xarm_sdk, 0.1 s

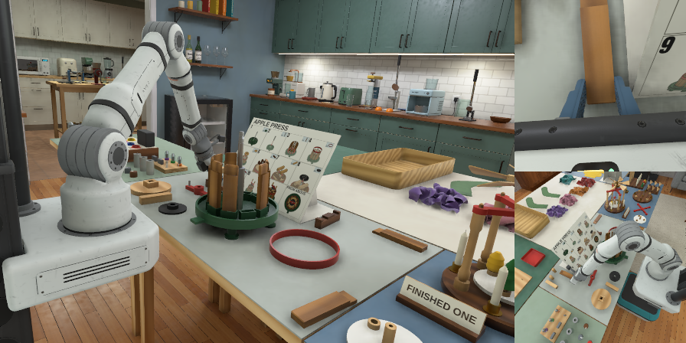R 601 321 16, 50 2 -86, 3 -100 -1, 35. Base. Camera -151 -797 428, 63 73 -26, 77 -63 7
arm.set_servo_cartesian([600.9, 321.2, 15.7, -179.5, -30.1, 1.7])
arm.set_gripper_position(271)
base.move(0.0, 0.0, 0.0)

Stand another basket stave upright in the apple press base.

arm.set_servo_cartesian([600.9, 321.2, 18.6, -179.7, -30.1, 1.8])
arm.set_gripper_position(192)
